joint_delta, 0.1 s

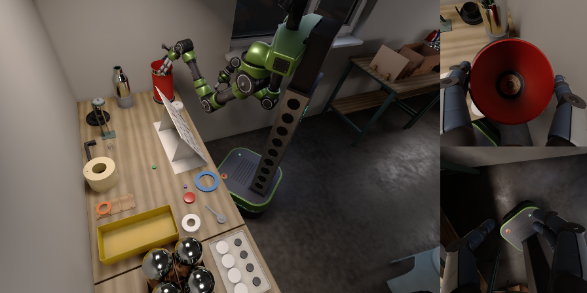R joints 1 -8 133 32 -98 137, 410 -170 37, 0 0 -100, -59 -81 0, 64, tips 0 -41 146, 12 40 147, -12 40 147. L joints -16 35 104 1 -84 127, 720 104 244, 54 37 -76, 58 -82 1, 126, tips 0 78 144, 12 -77 145, -12 -79 144. Torso joints 447. Base. Camera -206 1133 1041, 27 -62 -74, -86 -50 11

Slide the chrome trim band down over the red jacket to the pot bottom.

R500500500500500500501t500500500i500501500m500500500 L465436531411614451496t500494502i500502501m500505502 B500500500
